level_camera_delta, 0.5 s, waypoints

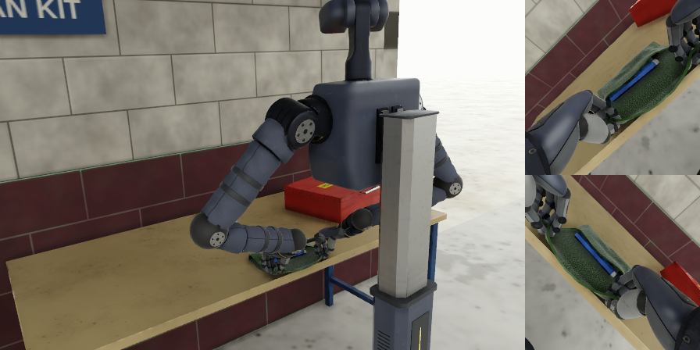R 188 677 1403, -18 97 15, -74 -23 63, 0, tips 16 43 123, 22 56 125, 3 51 126, -13 48 121, -28 50 110. L 25 672 1294, -10 97 21, 39 23 -89, 0, tips 17 -45 123, 24 -56 126, 4 -54 124, -12 -50 122, -28 -51 109. Base. Camera 697, -1 25 97, 100 4 0

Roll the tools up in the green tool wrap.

R494474510498500497500t504527486i499486494m501490495r500500500l500500500 L492473511497500498501t502476488i496517493m501506497r500499500
